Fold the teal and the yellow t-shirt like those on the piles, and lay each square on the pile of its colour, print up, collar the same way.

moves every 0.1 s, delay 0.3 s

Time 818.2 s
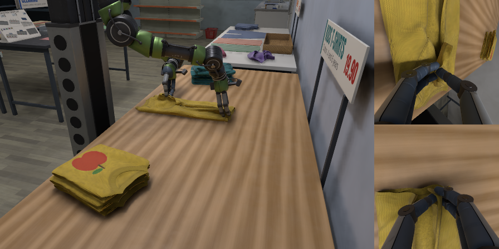C526 R541617514519594473469480407000t500497644i512504646m488505648e442535508 L477612552493573432470434431000t500507645i512497647m488496646e414538618

R499500499 L499500499
hold
R499500499
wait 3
L500502501497500501500
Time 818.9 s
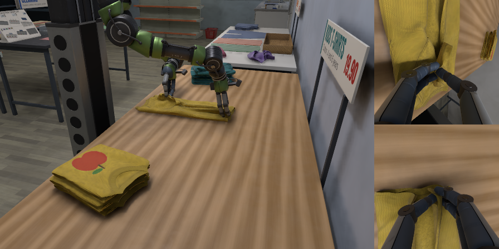C526 R541618514519594473469480407000t500497644i512504646m488505648e442535508 L477612551493574433470434431000t500507645i512497647m488496646e415538618

L500503502494501502500
L501505503492501502500
L501505503492501502500
L501504502494500501500
L500502501497500501500
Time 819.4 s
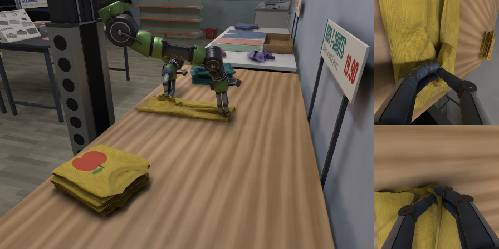C526 R541618514519594473469480407000t500497644i512504646m488505648e442535508 L477613552491570429471430435000t500507645i512497647m488496646e417538617

hold
hold
hold
hold
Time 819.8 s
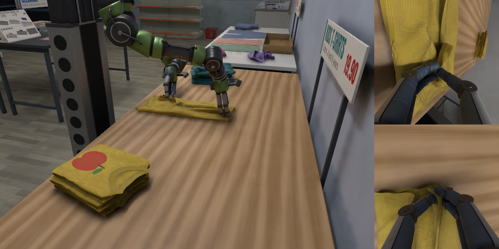C526 R541618514519594473469480407000t500497644i512504646m488505648e442535508 L478614552490566426472426438000t500507645i512497647m488496646e419539615

R499499501502500499500 L500499501
R499499501505499498500t500524484i500480488m500475485 L500499503t500473483i500522487m500519489
R500498503509499498500t500506494i500496495m500493493 L501499506t500491493i500505494m500503496
R500497504511499497500t500487501i500512500m500510498 L501499508502500499500t500509499i500488499m500488500
R501496506512499496500t500482502i500516501m500515499 L502499510503500499500t500514501i500483500m500484501
R501496507513498496500t500480503i500517502m500515500 L503499511505499498500t500517503i500482501m500484502
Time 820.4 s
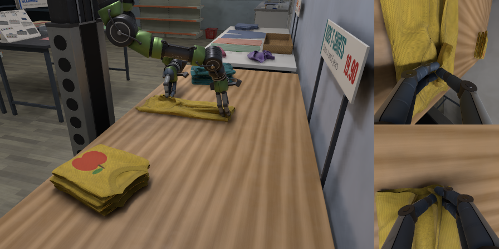C526 R541617514520595476470483406000t500497644i512504646m488505648e442535507 L478614553490566426472427438000t500507645i512497647m488496646e419539615

R502496509513498496500t500490501i500509501m500509500 L503499512507499498500t500509501i500491500m500491501
R502496510513498496500t500497500i500503500m500503500 L503498513508499498500t500502500i500497500m500497500
R502496511511498496500t500501500i500499500 L503497513509500498500i500501500
R502496510510499496500t500503499i500497499m500498499 L503496513509500497500m500501500
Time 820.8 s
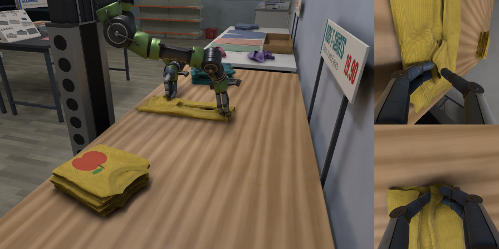C526 R541616516524597489471497404024t500479645i512520647m488519646e440536506 L479614556492569428471429436024t500521646i512480647m488480647e418539614

R503495509508499497500t500506498i500495499m500496499 L503495512509500497500
R502493508507499498500t500509497i500493498m500493498 L502493511509499497500
R501489506505499499500t500506498m500495499 L502488508509499496500
R500485503503498499500t500502500i500497500 L503482506509500495500
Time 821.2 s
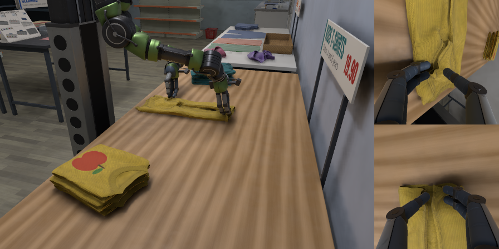C526 R542615520528596502473510404023t500479645i512519646m488520646e440536505 L480613560494576435470437429024t500521645i512480646m488479646e414538613

R499479501501497499500t500493503i500505502m500505502 L506473502511501492500
R498474498500494499500 L510465500513502489500
R495472490500490499500i500505501 L516461495514503487500
R491474480500486500500 L520461490514504486500
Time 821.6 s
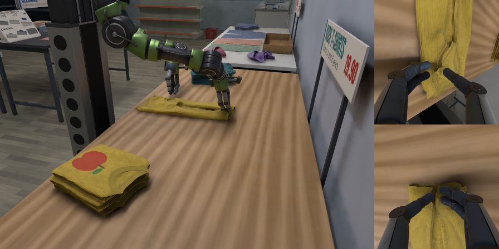C526 R543612522529595508474516405012t500485643i512514645m488515645e439536505 L481609563497582443468446423024t500521645i512480646m488480646e410536615

R487479472499484500500 L527464484513505487500
R485483468498482500500 L532467481512505487500
R486488470498482500500 L538472480509506489500
R488491474499484501500 L540477481507505492500
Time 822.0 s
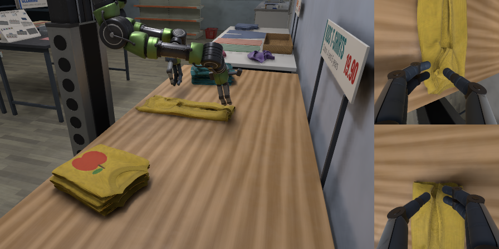C526 R541603518529595511485516402024t500479646i512520647m488520647e438536503 L487598562508590457458464417024t500521645i512480646m488480646e408535620

R490494481499487501500 L537483484505505494500
R493496487499491501500 L529488487
R495498493 L518493492502502498500
hold
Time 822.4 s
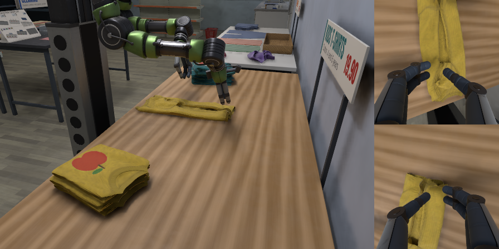C526 R537600509526595515504514401024t500479646i512520647m488520647e440536500 L500589556516593466450478416024t500521645i512480646m488480646e420539620

R498499499500499501500
hold
hold
R499500500500500500500
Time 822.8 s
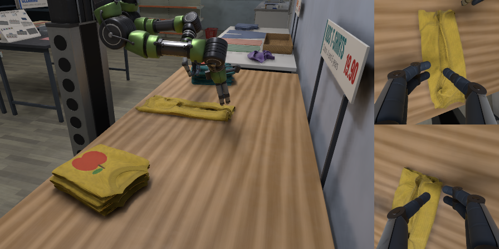C526 R536599506525596516510513401024t500479646i512520647m488520647e440536499 L506587553517593468447482417024t500521645i512480646m488480646e425540618

R500501501t500494500i500506500m500506500 L503501499500501500500t500506500i500494500m500494500
R500503501500499500500 L509503497500502500500
R500505501501498500500 L518507495500503500500
R500508501502498501500 L528511491501504500500
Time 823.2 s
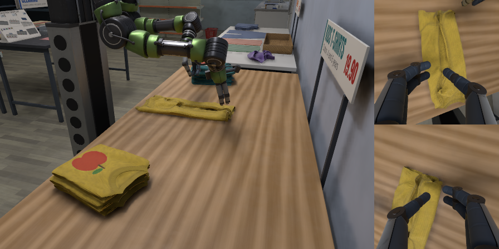C526 R536599506524596516511514402024t500479646i512520647m488520647e441535499 L506587553517593468447482417024t500521645i512480646m488480646e426540618

R501510501502497501500 L536514489501505501500
R501511502502497502500 L540516487502506501500
R501511502502497501500 L540517487502506501500
R500511502502497501500 L539518487502506500500
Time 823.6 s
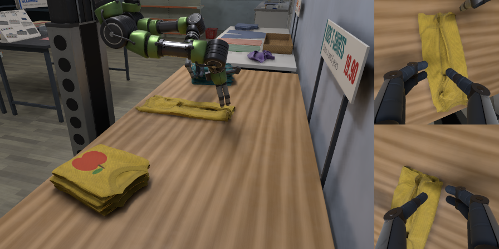C526 R536601507524596518512515402036t500473646i512526647m488526647e443535498 L512589552516593468445482419036t500527645i512474646m488474647e435541614

R500510502502497501500 L537520486502506501500
R500510502502497501500 L536522486502507501500
R500510502502497502500 L535524486502507502500
R501510502 L534525486503507503500
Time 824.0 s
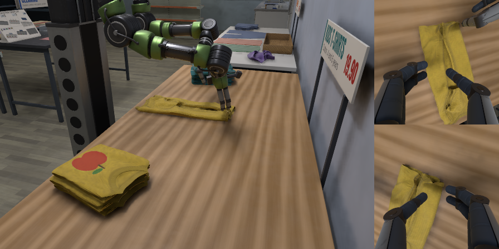C526 R537605507521596520516517403036t500473646i512526647m488526647e446533498 L526595547513594469439483422036t500527645i512474646m488474647e450541608

R500510502501497502500 L533527486503506503500
R500510502501497501500 L533528485504506503500
R500509502502497501500 L529526486503506503500
R500508501 L523521489503505503500
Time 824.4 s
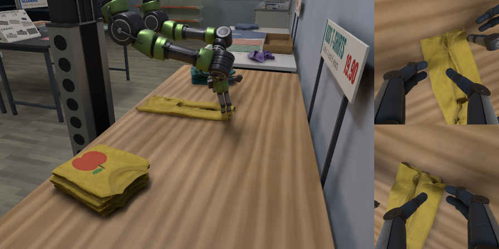C526 R537609508519595523518520404036t500473646i512526647m488526647e450531497 L538604543507595471434483427036t500527645i512474646m488474647e468537601

L515515493
R499502501500499500500
hold
hold
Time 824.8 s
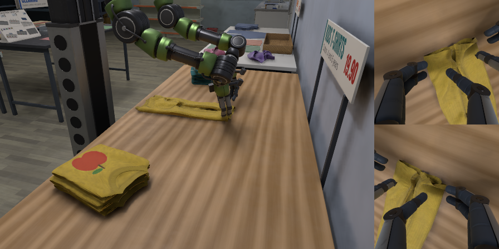C526 R538612508517595525521522405036t500473646i512526647m488526647e454529496 L547612538502596474430483431036t500527645i512474646m488474647e485528594

hold
R499499500
Lt500502500i500498500m500498500
R499501500 L499501500
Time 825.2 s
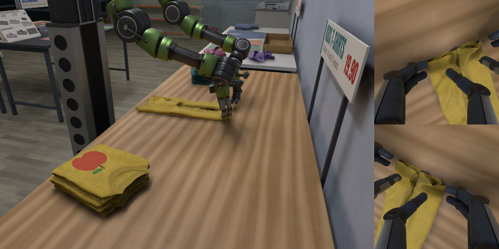C526 R537612509517595525521521405036t500473646i512526647m488526647e454529496 L548613538502597474430483431036t500527645i512474646m488474647e486527594

R499504501 L499503500
R499508501 L498506500
R499510501 L498508500
R499512501 L498510501
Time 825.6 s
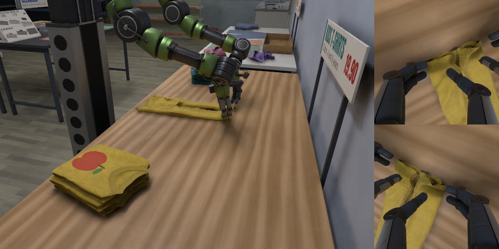C526 R537613508517595525521522405036t500473646i512526647m488526647e454529496 L548614538502597474430483431039t500529645i512473647m488473647e487527594

R499512501 L499511501
R499511501 L499509501
R499508501 L499507500
R499505501
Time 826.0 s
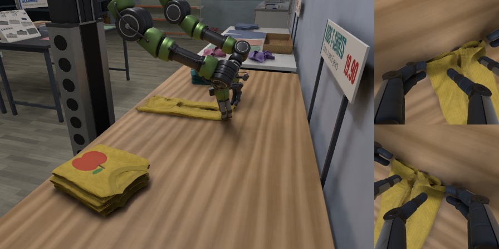C526 R537616509517595525521522405036t500473646i512526647m488526647e457527495 L548617538502597474430483431040t500529645i512472647m488472647e489525593

hold
hold
Lm500499501
hold
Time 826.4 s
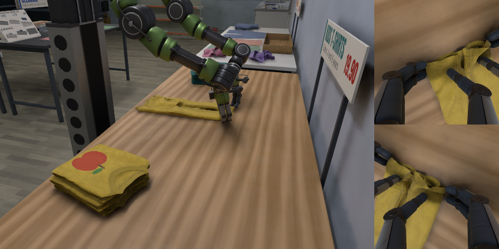C526 R538619509517595525521521405035t500473646i512526647m488525646e459526495 L549619538502597474430483431039t500529645i512473646m488473646e490524592

Rm500502501
Rt500506500i500494500m500497501 L497502501t500495500i500505500m500504501
R498503502m500496501 L497503501
Rt500506500i500494500 L497503500t500495500i500505500
R497503503t500506500i500494500m500496501 L495503499t500495500i500505500m500504500
R497502504t500506500i500494500m500496501 L494503497t500495500i500505500
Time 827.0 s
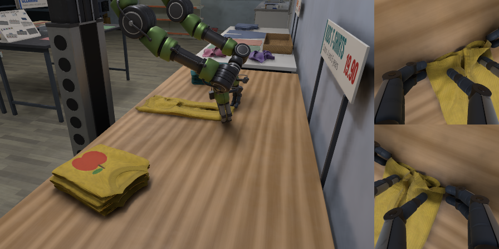C526 R538619509517595525521521405031t500476646i512523647m488524646e459526495 L549619538502597475430484431035t500527645i512475646m488474646e491524592

R496502505t500506500i500494500 L493503497t500495500i500505500m500504501
R497501506t500506500i500494500m500497501 L493502497t500495500i500505500
R497501506t500506500i500494500m500497501 L493502497t500495500i500505500m500503501
R497501505t500506500i500494500m500497501 L493502497t500495500i500505500m500503501
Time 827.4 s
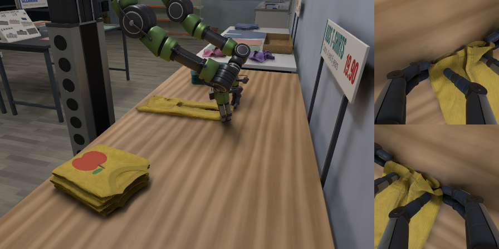C526 R538619509517595525522521405017t500483646i512516647m488517646e459526495 L548619537502597475430484431024t500520645i512480646m488478645e490524592

R497501505t500506500i500494500m500496501 L493502497t500495500i500505500m500503501
R496501505t500506499i500493499m500496500 L493501497t500495500i500505500m500503501
R496501505t500507499i500493499m500496500 L493501497t500495500i500505500m500503501
R497501505t500507499i500492499m500496500 L493501497t500495500i500505500m500503501
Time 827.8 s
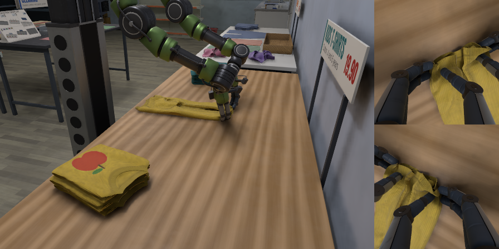C526 R537619511517595525522521405005t500489646i512510647m488513646e458526496 L547619536502597475430483431013t500515645i512486647m488483646e489525591

R497500505t500502499i500492499m500496500 L494501497t500495500i500505500m500503501
Ri500497498m500495500 L494501497t500495500i500506500m500504501
Rm500495500 Lt500494500i500506500m500504501
R498500502i500498498m500495500 Lt500493499i500508499m500505500
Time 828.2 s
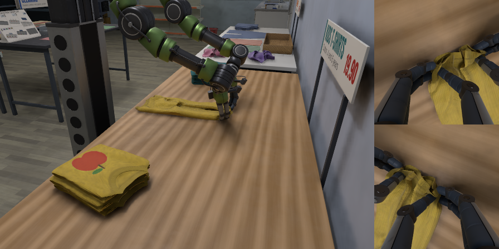C526 R537619512517595525521521405000t500492647i512508649m488510647e457527496 L546619535502597475430483431003t500509646i512491647m488487646e488526591

Rm500494500 Lt500498499i500504498m500505500
Rm500494500 Lm500506500
Rt500509496i500493497m500495497 Lm500506500
Rt500522489i500483492m500485492 Lm500506499
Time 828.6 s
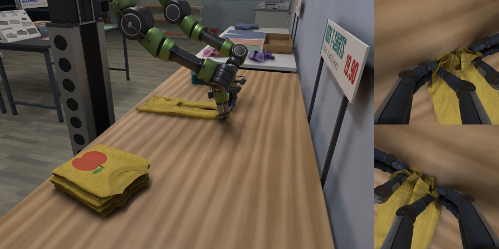C526 R537619513517595525521521405000t500490647i512508648m488507647e457527497 L545619534502597475430483431000t500508647i512492649m488489647e487526591

Rt500532480i500474486m500477486 Lm500507499
Rt500535476i500472483m500473484 Lm500507499
Ri500473484 Lt500490496i500507497m500506498
Rt500533477 Lt500477488i500517492m500515492
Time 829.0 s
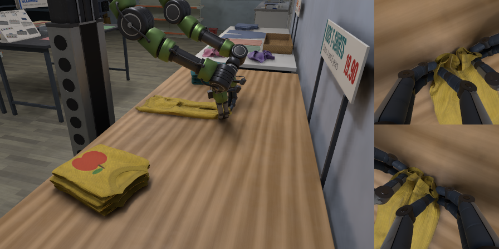C526 R537620513517595525521521405000t500492646i512505647m488505647e457527497 L545619534502597475430483431000t500510647i512492648m488494647e487526591

Rt500532479i500474485m500474485 Lt500467479i500526486m500524486
Rt500527484i500479489m500479489 Lt500464475i500528484m500527484
hold
Rt500529482i500477487m500477487
Rt500532479i500474485m500474485
hold
R498498501500500499500t500528483i500478488m500478488 L497498502499501500500
R496493501500499497500t500523487i500482491m500482491 L496493503497502498500
R493487501500498493500t500517492i500487494m500487494 L493487506494503495500
R488479502500496488500 L489478508490505491500t500469480i500524487m500523487
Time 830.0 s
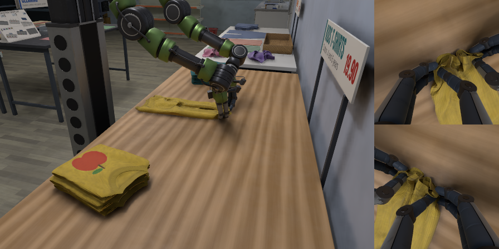C526 R537620513517595525521521405000t500492646i512505647m488505647e457528497 L545620534502597474430483431000t500508646i512494647m488495647e487526591

R483474502500494485500t500518491 L485474511488506488500t500474485i500519490m500519490
R479473503500492483500t500519490i500485493m500486493 L482473512487508487500t500480489i500515493m500514493
R479475503500491482500t500522488i500483491m500483491 L481475512487509486500t500477487i500517491m500517491
R478478504499491482500t500525485i500480489m500480489 L480478510488510486500t500473485i500520490m500519490
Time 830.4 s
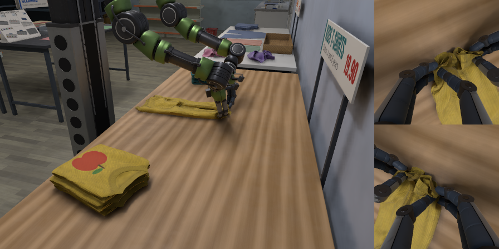C526 R535615513524594526526520405000t500492646i512506647m488505647e445534499 L543615536506594467426483435000t500508646i512495647m488495647e477533597

R478481504499490482500t500526485 L480481510489510485500t500471482i500522488m500522488
R477483505499490482500t500525485 L479483509490510485500t500468479i500524486m500524486
R477485506499489482500t500521489i500483492m500483492 L477484509491511485500t500472482i500521488m500521488
R476486507498489483500t500517492i500487494m500487494 L476486509492511484500t500477488i500517492m500517492
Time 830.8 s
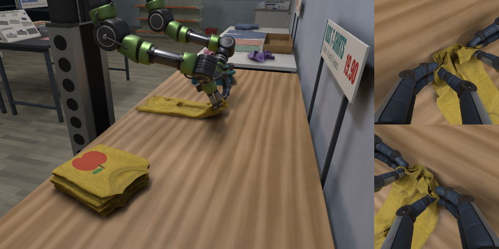C526 R528607514540587529538513408000t500492646i512505647m488505647e430539501 L537607539517587453417487445000t500508646i512495647m488495647e463538604

R476487507497488483500 L475487510493511484500t500482491i500513494m500513494
R475489507496488483500t500518491 L475489510495511484500
R474490507495488484500 L474490510496512484500
R474492507493488485500 L474492509498512483500
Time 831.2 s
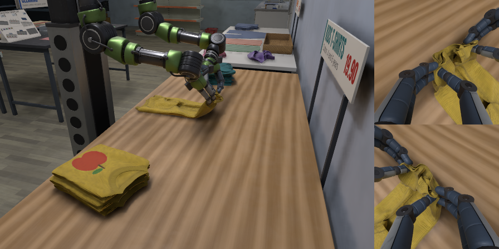C526 R521602516552579533551502414000t500492646i512506647m488505647e418541504 L530602542525578443410497457000t500508646i512495647m488495647e451541609

R474492508492488485500 L474493509498512483500
R474494508491488486500 L474494509499512483500
R474494508490488486500 L474494509500512483500
R474495508489488486500 L474495509501512483500
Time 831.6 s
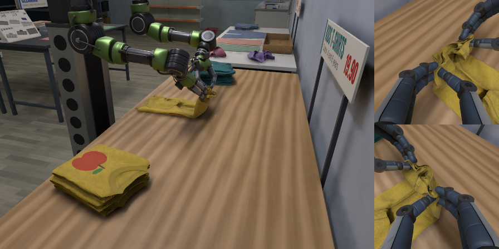C526 R513599518561570536561487422000t500492646i512506647m488505647e407541507 L522599545531570436406513469000t500508646i512495647m488495647e439541612

R474495508489488487500 L473495509502512483500
R473495508488488487500 L473496508502512483500
R473496508488489488500 L473496509503512483500
R473497508487489489500 L473497509504512483500
